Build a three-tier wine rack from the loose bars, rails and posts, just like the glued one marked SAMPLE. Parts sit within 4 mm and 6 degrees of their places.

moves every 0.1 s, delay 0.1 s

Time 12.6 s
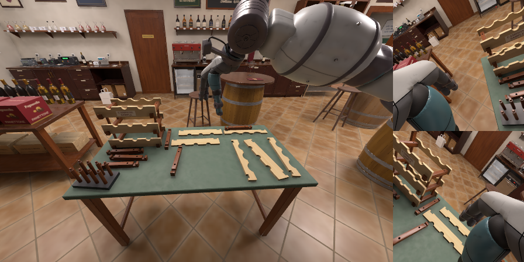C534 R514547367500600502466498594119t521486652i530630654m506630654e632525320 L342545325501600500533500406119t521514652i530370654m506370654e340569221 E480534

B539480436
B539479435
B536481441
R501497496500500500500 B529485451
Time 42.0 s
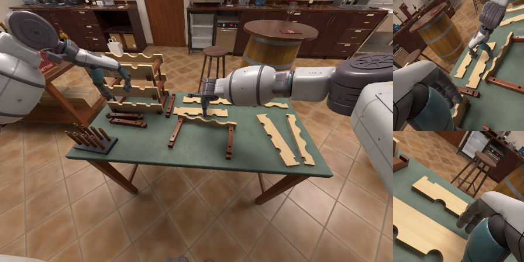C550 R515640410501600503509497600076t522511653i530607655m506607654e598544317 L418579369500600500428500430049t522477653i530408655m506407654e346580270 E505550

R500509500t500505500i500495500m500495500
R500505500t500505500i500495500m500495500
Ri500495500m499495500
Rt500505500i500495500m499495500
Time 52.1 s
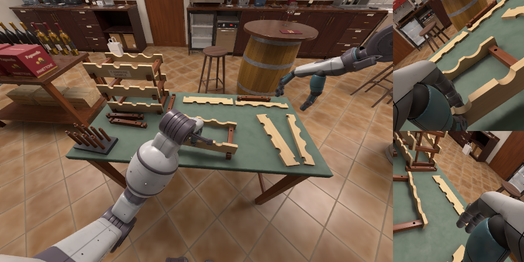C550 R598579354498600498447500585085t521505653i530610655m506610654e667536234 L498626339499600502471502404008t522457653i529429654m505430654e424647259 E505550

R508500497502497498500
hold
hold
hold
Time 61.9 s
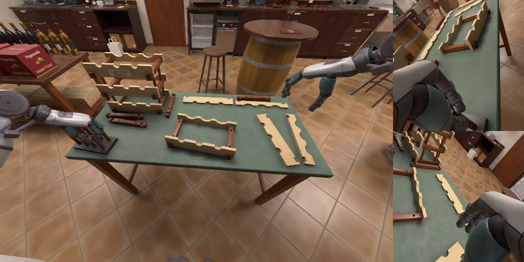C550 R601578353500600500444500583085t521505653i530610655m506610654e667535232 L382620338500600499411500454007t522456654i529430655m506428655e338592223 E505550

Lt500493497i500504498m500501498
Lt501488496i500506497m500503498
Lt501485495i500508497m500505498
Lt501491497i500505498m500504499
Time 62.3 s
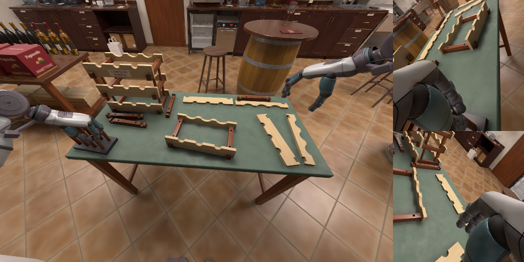C550 R601578353500600500444500583085t521505653i530610655m506610654e667535232 L382620338500600499411500454004t522454653i530431654m506428654e338592223 E505550

L500499500
L500495500t500493498
L500489500
L501485500
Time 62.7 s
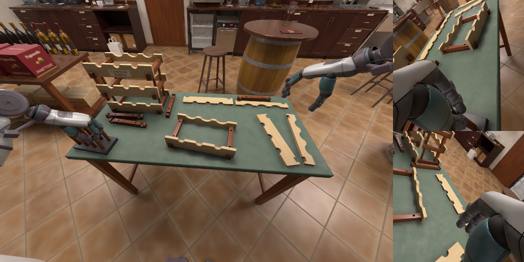C550 R601578353500600500444500583085t521505653i530610655m506610654e667535232 L382619338500600499411500454004t522454653i530432654m505428654e338591224 E505550

L503483501
L510480505
L520478510
L532483516
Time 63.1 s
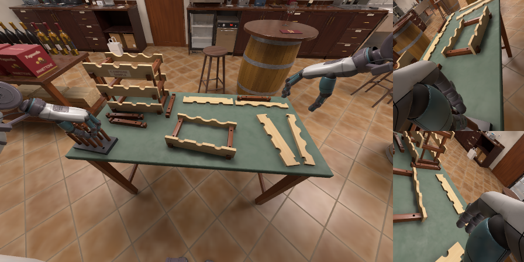C550 R601578353500600500444500583085t521505653i530610655m506610654e667535232 L385611339500600499411499454004t522454653i530432654m505428655e336587229 E505550

L542491520500501499500
L547498523t500491497m501505497e505499534
L547502523t500489496i499505498m501506497e511509535
L548504523t500488496i499506498e516517536
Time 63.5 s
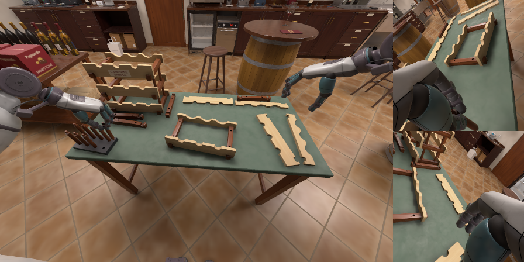C550 R601578353500600500444500583085t521505653i530610655m506610654e667535232 L403608347500600498411499454003t522454653i530432654m506428654e337585243 E505550

L548504523e521522537
L549504523501501499500
L549501523
L548499523
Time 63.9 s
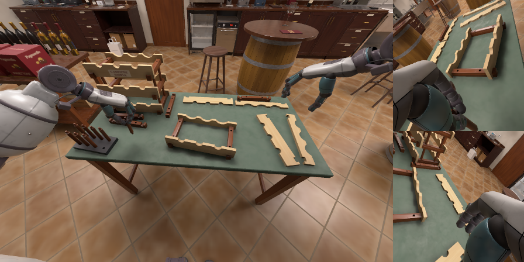C550 R601578353500600500444500583085t521505653i530610655m506610654e667535232 L426609358500600499411499455003t522453652i530432654m506428654e348594260 E505550

L548497522
L548495522
L547493522501501499500
L547492522
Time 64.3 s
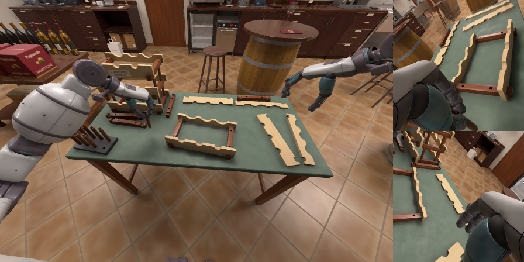C550 R601578353500600500444500583085t521505653i530610655m506610654e667535232 L446607368500600499410500456003t522453652i530432654m506428654e361599277 E505550

L547492522
L547495522
L546499522
L540508519
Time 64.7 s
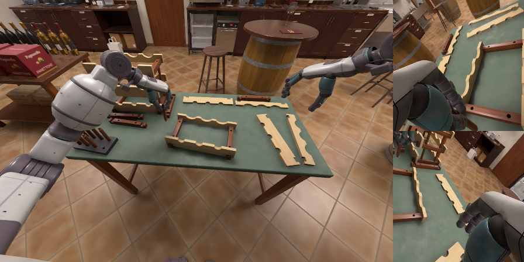C550 R601578353500600500444500583085t521505653i530610655m506610654e667535232 L464605376500600499410500456003t522453652i530432654m506428654e377602293 E505550

L531515515502500499500
L518520508
L506518503
L500512500
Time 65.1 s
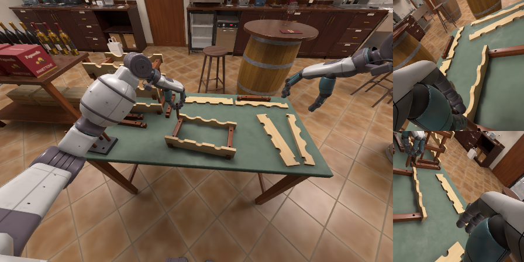C550 R601579353500600500444500583085t521505653i530610655m506610654e667535232 L475612381501600500410501456003t522453652i530432654m506428654e384605295 E505550

Lt499493498i500503499
hold
hold
L500502500501500500500
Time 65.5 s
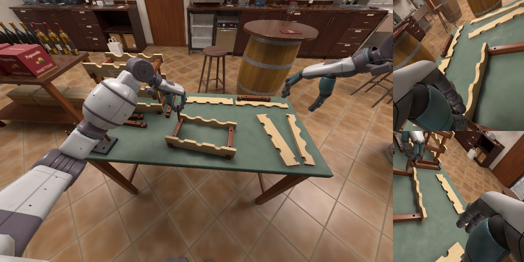C550 R601578353500600500444500583085t521505653i530610655m506610654e667535232 L475614381501600500410501456004t522454653i530432654m506428654e384606295 E505550

L500505500
L500507500501500499500
L501508500
L500510500
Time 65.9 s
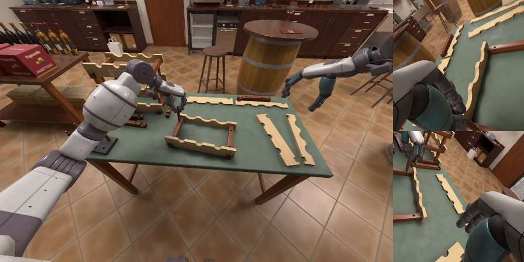C550 R601578353500600500444500583085t521505653i530610655m506610654e667535232 L476616381502600502410503456004t522454653i530432654m506428654e383607293 E505550

L500511500
L500507500
hold
Lt499491498i500504499
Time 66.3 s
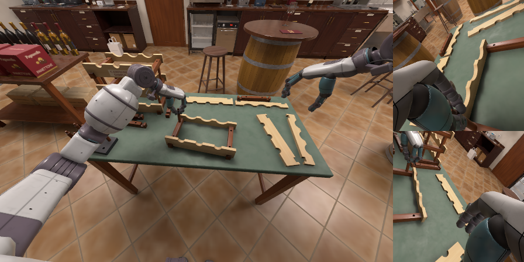C550 R601578353500600500444500583085t521505653i530610655m506610654e667535232 L476619381502600502410503456004t522454653i530432654m506428654e383608292 E505550

Lt499489497i499505499
Lt500492497i499504499m500505498
Lt500497499i500501499m500502499
L500501501t500501500i500499500m501500500
Lt500501500m500499500
L500500500t500501500i500499500m500499500
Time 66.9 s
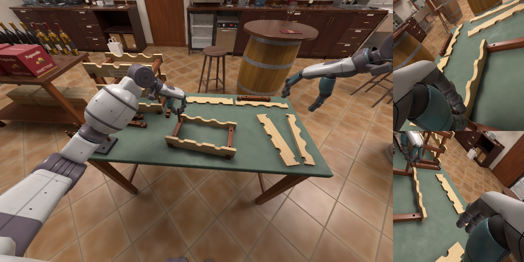C550 R601578353500600500444500583085t521505653i530610655m506610654e667535232 L476619382502600502410503456006t522455653i530431654m506427654e383608292 E505550

Lt500501500i500498500m500499500
L500499500t500503500i500496500m500497500
L500491500t500508500i500490500m500493500
L498482499t500511500i500487500m500490500
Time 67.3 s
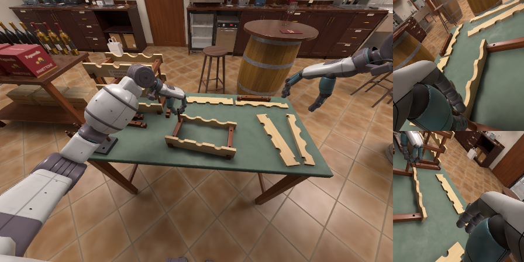C550 R601578353500600500444500583085t521505653i530610655m506610654e667535232 L476618381502600502410503456011t522458653i530428654m506425654e383607293 E505550

L490474496500499500500t500512500i500487500m500489500
L479471492499497500500t500509500i500491500m500492500
L465475488499496500500m500496500
L455484484500495500500
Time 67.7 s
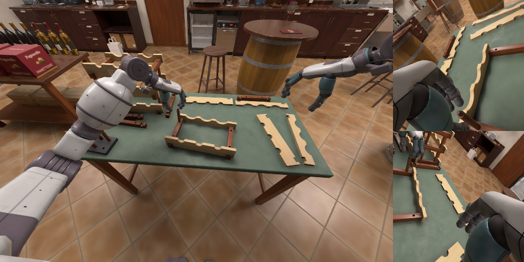C550 R601579353500600500444500583085t521505653i530610655m506610654e667535232 L469607379502600502412503453037t522470653i530413654m505413654e377603291 E505550

L449492483500494500500
L448497482499494500500e465493467
L448499482498494501500e466492465
L449499482498494501500
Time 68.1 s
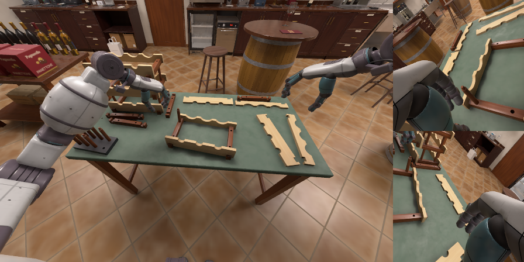C550 R601578353500600500444500583085t521505653i530610655m506610654e667535232 L448604372502600502416503446039t521472653i530413654m505412654e361599277 E505550

L448497483499494501500
L448497482499494500500
L448496482499494500500
L449496482499494501500
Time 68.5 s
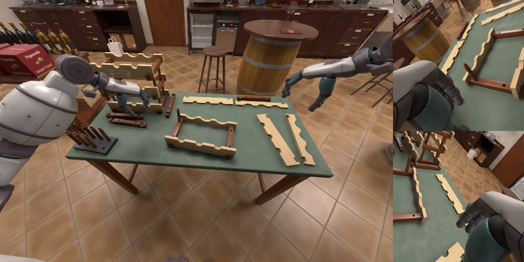C550 R601578353500600501444500583085t521505653i530610655m506610654e667535232 L423603363502600501422502438039t521472653i530413654m505412654e347592260 E505550

L449495482499494501500
L449494482499494501500e477478461
L449497482499494501500e486491463
L450502482499494501500e493502465
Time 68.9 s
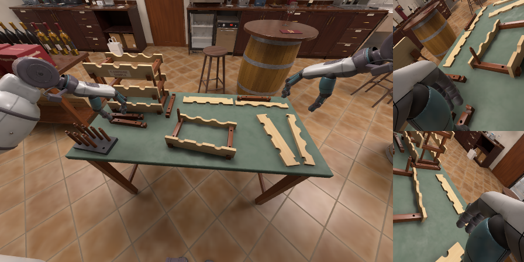C550 R601578353500600501444500583085t521505653i530610655m506610654e667535232 L404601357501600500427501432039t521472653i530413654m505412654e337584243 E505550

L456511484499495500500
L464518488499496501500
L478522493498497501500
L490520497
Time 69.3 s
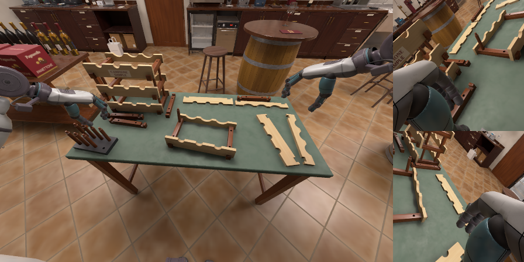C550 R601578353500600501444500583085t521505653i530610655m506610654e667535232 L386607351501600500432500426039t521472653i530413654m505412654e337588232 E505550

L498513500
L500505500500500501500
hold
hold
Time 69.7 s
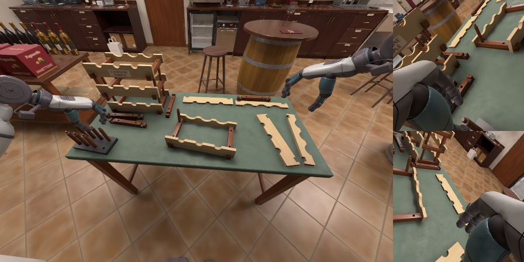C550 R601578353500600500444500583085t521505653i530610655m506610654e667535232 L385610350500600499433500426039t521472653i530413654m505412654e337590231 E505550

L501507500t500496500i500502500m500503500
L501514500t500494500i500503500m500505500
L500518500
L500517500t500496500i500503501m500505500
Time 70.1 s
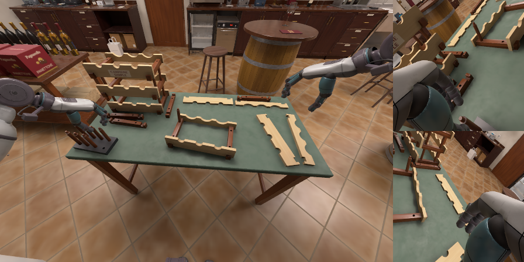C550 R601579353500600500444500583085t521505653i530610655m506610654e667535232 L385614350500600499433500426032t522467653i530415654m506416654e338592230 E505550

L500517500t500496500i500503501m500505500
L500515500i500504500m500505500
L500509500t500497500i500506500m500505500
Lt500496500i500506500m500505500
